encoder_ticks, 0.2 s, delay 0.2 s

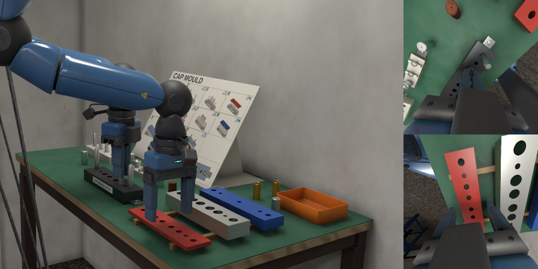R joints 23 -18 95 0 -77 -113, 288 -305 50, 0 0 -100, 100 0 0, 74. L joints -48 1 79 0 -81 -18, 317 -44 61, 0 0 -100, -91 -41 0, 9. Torso joints 831. Base. Camera -248 -1121 415, 59 78 -21, 81 -59 4
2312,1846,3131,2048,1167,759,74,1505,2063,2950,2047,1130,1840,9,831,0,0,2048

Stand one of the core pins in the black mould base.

2312,1845,3132,2048,1167,759,74,1505,2062,2950,2048,1131,1840,24,831,0,0,2048
